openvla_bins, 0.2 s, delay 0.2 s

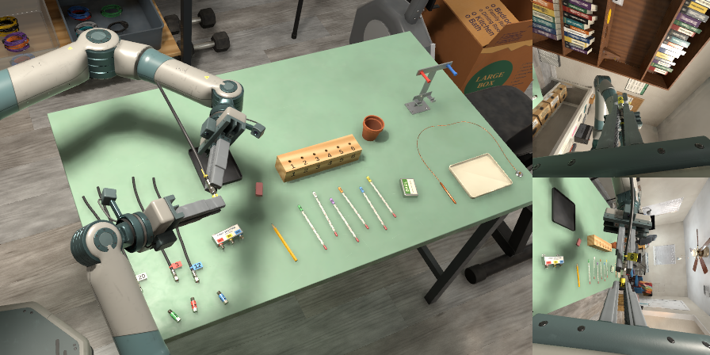R -101 56 1151, 72 -22 66, 50 -50 -71, 11. L -107 14 1178, -7 76 -64, 55 -51 -66, 10. Camera 2071, 11 -59 -80

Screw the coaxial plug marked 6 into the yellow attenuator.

128 128 128 128 128 128 0 128 127 126 149 172 112 16
